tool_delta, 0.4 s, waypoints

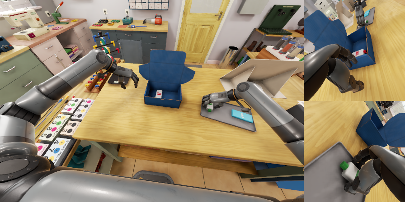R 389 540 407, 8 97 22, -96 1 27, 55, tips 17 11 124, 27 82 125, 6 82 124, -16 82 121. L -135 421 469, 8 100 1, -97 8 -23, 51, tips 17 -13 124, 27 -81 125, 6 -81 124, -16 -81 121. Base. Head 7 50. Camera 563, 0 77 64, 100 0 0

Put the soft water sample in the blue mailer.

R500500500500500500469t500515500i499485500m500484500r501484500 L499500500500500500501t500500500i500501500m500500500r500500500 B500500500
